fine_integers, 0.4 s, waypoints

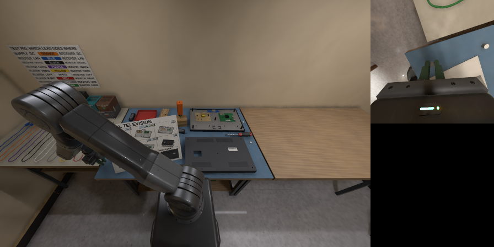R 280 509 51, 0 0 -100, 98 -21 0, 12. Base. Head 0 45. Camera -88 3 757, 71 0 -71, 0 -100 0
27986,50897,5066,-24445,-19684,-14,1222,0,0,0,10,7852

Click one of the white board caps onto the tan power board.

26537,53011,11259,-24446,-19684,-5,4,5,-4,-2,7,7852
